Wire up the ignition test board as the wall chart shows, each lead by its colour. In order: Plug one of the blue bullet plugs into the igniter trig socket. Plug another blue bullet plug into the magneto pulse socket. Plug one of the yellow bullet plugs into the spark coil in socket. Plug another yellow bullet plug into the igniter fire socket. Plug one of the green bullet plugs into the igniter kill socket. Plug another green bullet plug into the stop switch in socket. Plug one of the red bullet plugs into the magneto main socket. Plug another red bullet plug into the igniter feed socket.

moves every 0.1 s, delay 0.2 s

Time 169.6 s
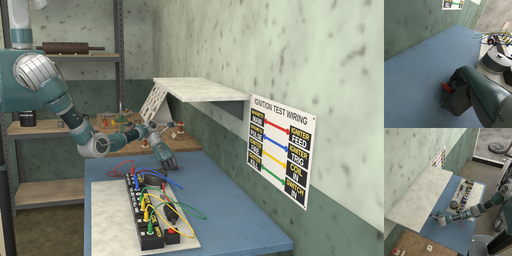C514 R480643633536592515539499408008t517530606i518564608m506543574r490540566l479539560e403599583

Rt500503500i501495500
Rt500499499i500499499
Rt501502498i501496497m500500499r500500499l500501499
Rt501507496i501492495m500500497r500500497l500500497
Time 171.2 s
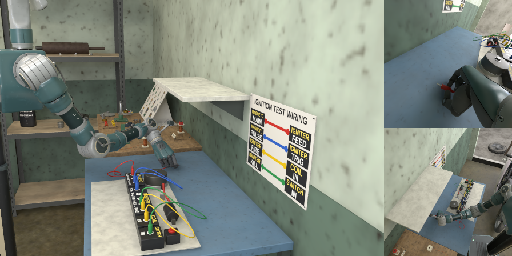C514 R480638633537592513542496409000t517535606i518557607m506544564r491541558l479541552e403599581

R499463492486487496500e513498483
R499466489486487496500t501508497m500501500r500502499e512498481
R499469486486488496500t501507497e511499479
R499472484485488496500t502509496i502491495e512499476
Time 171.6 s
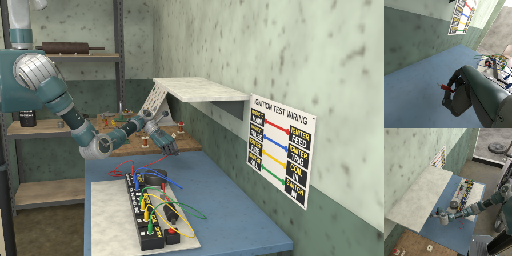C514 R480622630541591504557478421001t517535606i519557607m506545563r490541557l478541551e408599574

R499475482485488496500t502507497i502493497e510499475
R499478480485489496500e502502476
R498480478485489496500i501493496e494506478
R497481477485489497500t501508496i500492495e489508479
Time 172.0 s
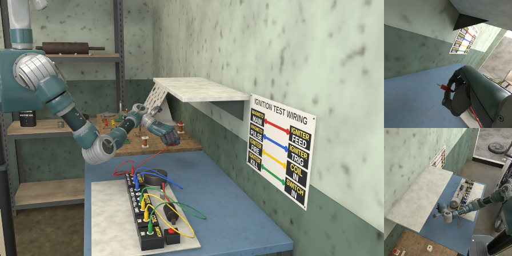C514 R481611622548588493568458439001t518535606i520557608m506545563r490543556l478541551e412599564

R497483475484489497500t502510495i501490494e488508477
R497485473484490497500t502512495i502489494e494504471
R496487473484490498500t502513494i502488493e501498464
R495488472483490498500t502512494
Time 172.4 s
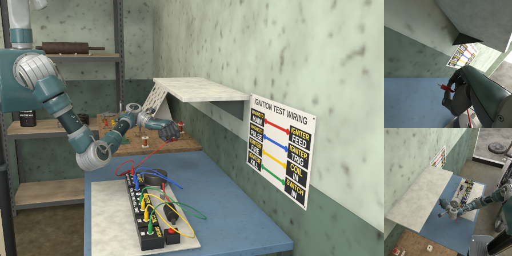C514 R481604613554583483573445459001t518535606i519556608m506545563r490543556l478541551e409602557

R494489471483490498500t501507497i499492495m500500499l500501500
R493491470484490498500
R492492469484490499500t503507497
R491494468483491500500i500493496
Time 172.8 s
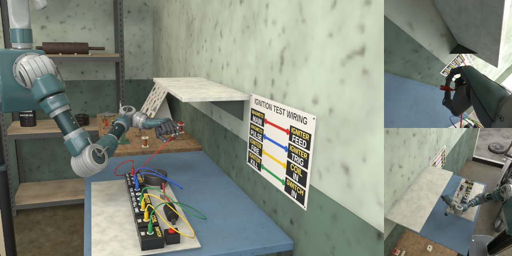C514 R480597598561574472574434488000t517535606i521556608m506545562r490543556l478542551e410599535

R490494468483491500500
R490496467484491500500e499471449
R489498466484491500500e499465448
R488499466483491500500
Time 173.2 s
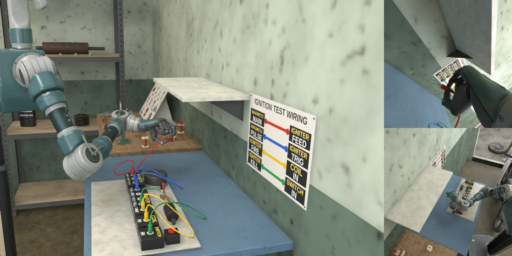C514 R477595584567565464573434516001t518535606i518556608m506545562r490543556l478542551e411590514

R487500466483490501500
R486502466483490501500
R485504466483491501500
R484505466484491502500
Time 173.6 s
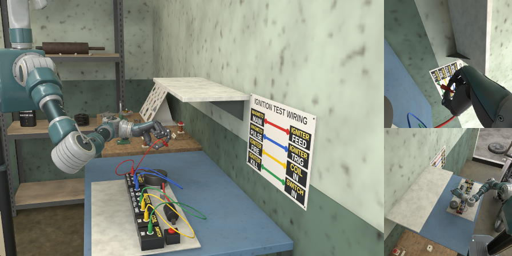C514 R474594571572556459569439539001t518535606i519556608m506545562r490543556l478542551e411576499

R484507466484491502500t500508496i502492496
R483510467483491503500
R483512468483491503500t501510495i502490495m500500501
R483514469484491503500t501512494i501489493
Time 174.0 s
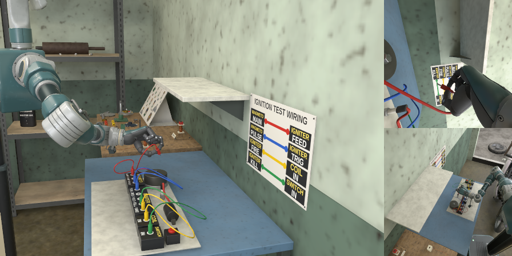C514 R468597554579545458561454565001t518535606i519556608m506545562r490543556l478542551e415544484

R483518469484491503500t501511495i501490494
R483522471484490504500t501508497i501492496
R484524474484490504500
R487526479485491504500
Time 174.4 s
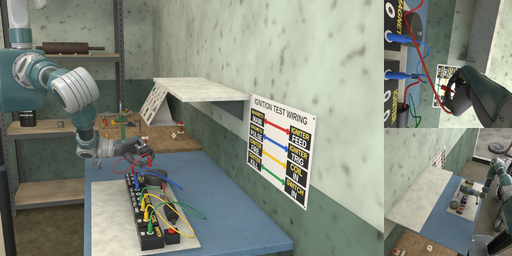C514 R462604540583538460552474582001t517535606i519556608m506545563r490543556l478542551e421527487

R489527485487492504500
R493524491490494503500
R496518496492495502500
R498509499
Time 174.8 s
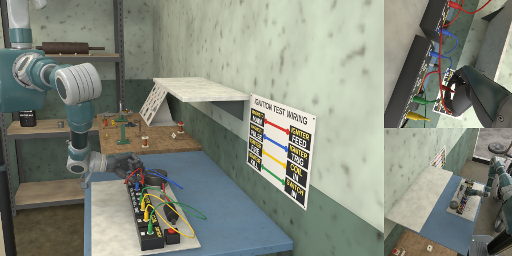C514 R457615531587534464540495591001t517535606i518556608m506545563r490543556l478542551e420529486

R499502501
R499500501500500501500
hold
hold
